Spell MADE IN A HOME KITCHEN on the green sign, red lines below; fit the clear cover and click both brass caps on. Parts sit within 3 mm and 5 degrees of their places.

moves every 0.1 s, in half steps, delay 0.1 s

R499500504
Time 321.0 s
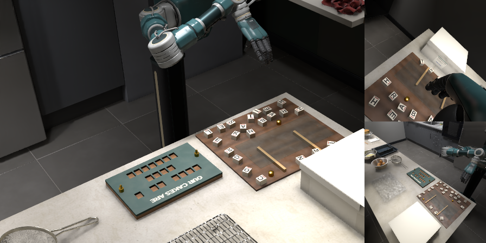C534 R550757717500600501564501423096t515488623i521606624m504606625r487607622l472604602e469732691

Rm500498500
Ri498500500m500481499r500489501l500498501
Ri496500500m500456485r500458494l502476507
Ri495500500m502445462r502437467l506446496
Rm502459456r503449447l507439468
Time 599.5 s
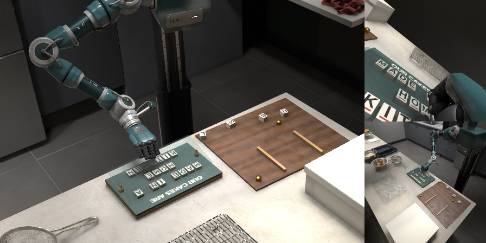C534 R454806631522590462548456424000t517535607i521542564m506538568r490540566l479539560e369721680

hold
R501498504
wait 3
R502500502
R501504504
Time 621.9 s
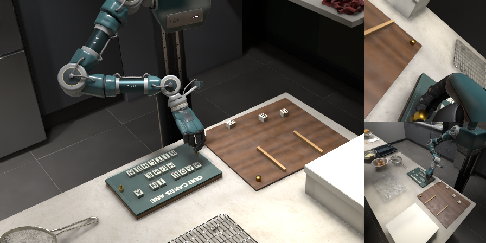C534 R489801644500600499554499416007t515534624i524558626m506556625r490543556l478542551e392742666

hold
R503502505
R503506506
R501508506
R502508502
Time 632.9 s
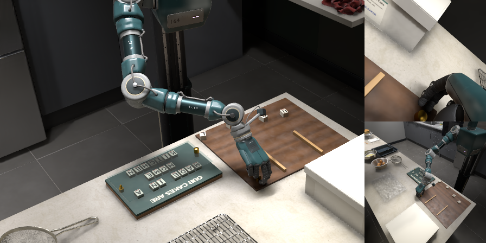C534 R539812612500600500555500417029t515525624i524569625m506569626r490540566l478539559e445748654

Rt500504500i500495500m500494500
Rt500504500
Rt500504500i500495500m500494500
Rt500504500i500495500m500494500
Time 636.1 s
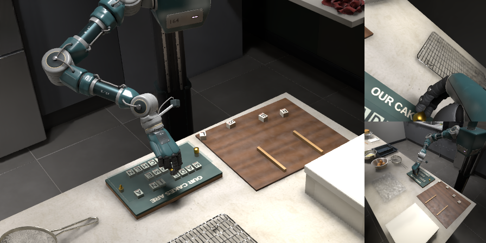C534 R464795606500600500555500417009t515532624i524556625m506557625r490543556l478542551e379723667

R384502494
R386502494500502500500
R394508493
R406516493
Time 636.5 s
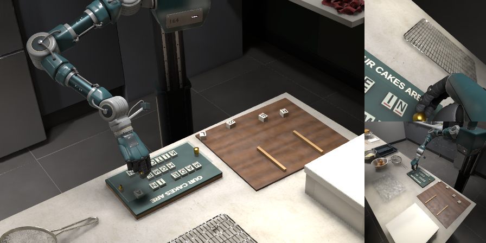C534 R440795605500600500555500416009t515532624i524556625m506557625r490543556l478542551e369714676

R434524497
R462524499
R486514502
hold
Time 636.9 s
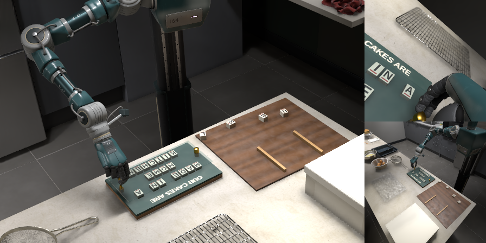C534 R427800604500600500555500416009t515532624i524556625m506557625r490543556l478542551e367712679

hold
hold
R502504500
R503508496
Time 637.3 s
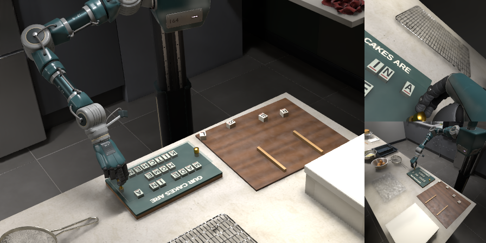C534 R427800604500600500555500416009t515532624i524556625m506557625r490543556l478542551e367712679

R504510499
R504508501
R503508505
R501510504t499516495m499490495
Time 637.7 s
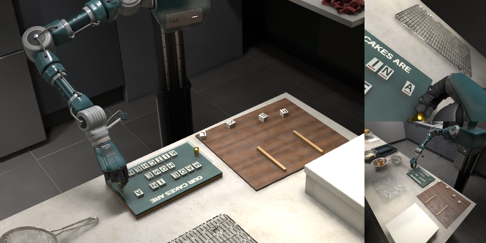C534 R427802603500600500555500416009t515532624i524556625m506557625r490543556l478542551e368713678

Rt500518495i498492497m499489495
Rt500520493i498491496m499488494
Rt501521493
Rm500487494
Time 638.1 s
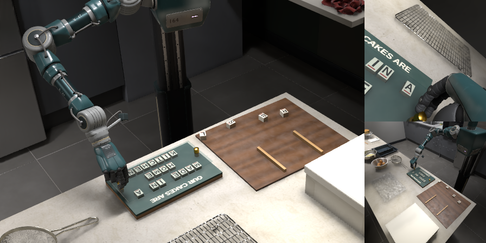C534 R427802603500600500555500416008t514533624i524555625m506557625r490543556l478542551e368713678

hold
R501500506
R501496508500500500500
hold
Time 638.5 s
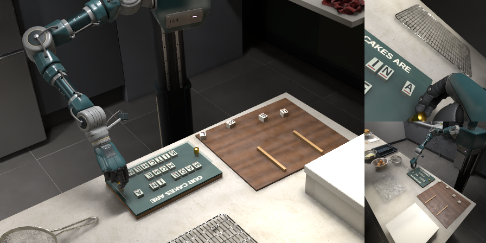C534 R427802603500600500555500416009t514532624i525555624m507557626r490543556l478542551e367713678

R503500506
R503506505t503522492i497492497m498487493
R503508505
hold
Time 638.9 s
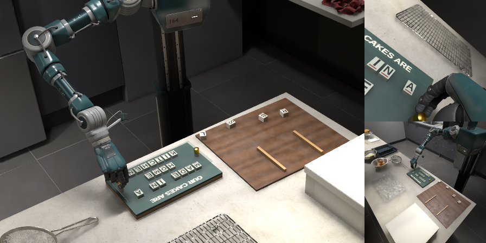C534 R427803603500600500555500416009t514532624i524556625m506557625r490543556l478542551e368714678

hold
Rt501515495i499494498m500490495
hold
hold
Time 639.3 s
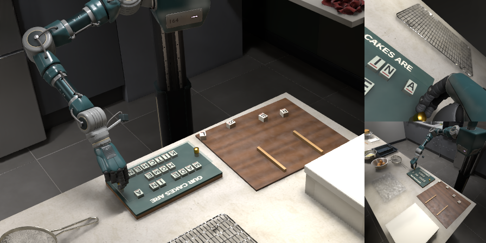C534 R427803603500600500555500416009t515532624i524556625m507557625r490543556l478542551e368714678

R502502502m499491495
R502506502
R503510505
R501512504t501517495
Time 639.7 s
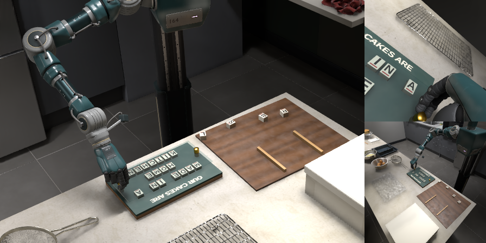C534 R427804603500600500555499416009t515532624i524556625m506556624r490543556l478542551e368714678

R502514502t501519494i498493498m500490496
R502518502t502522492i498492497m500489495
Rt502523492
R501516504
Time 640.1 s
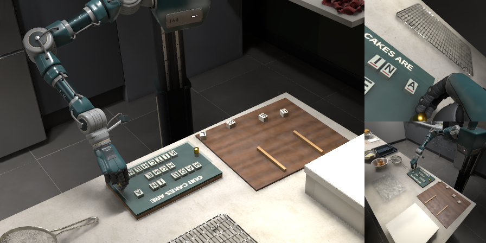C534 R427805603501600499555499416009t515531624i524555625m507555624r490543556l478542551e368715677

R501516504m499490496
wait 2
R501508504
R501500506
R501496504
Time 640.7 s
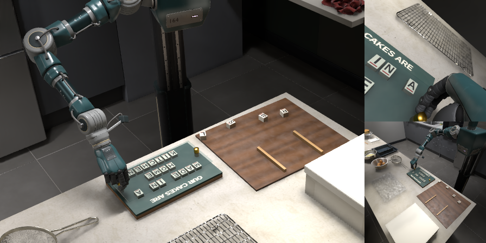C534 R427805603500600499555499416009t515531624i524555625m507555624r490543556l478542551e368714678

R503494505
hold
Rt501521493i499494498m498491496
Rt500517495i499496499m498493497
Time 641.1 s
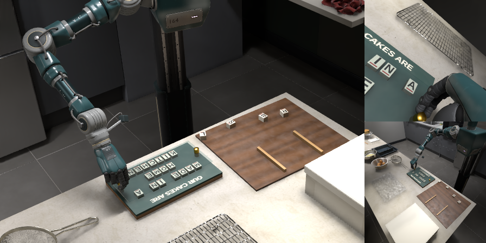C534 R427804603500600500555500416009t515531624i524555625m507556624r490543556l478542551e368714678

hold
Rt501514496m500494497
R502498502t500505499i500498499m501498499
R502500502t500499500i500500499m501500500
Rt500499500i500501500m500501500
R501498504t500499499i500502500m500502500
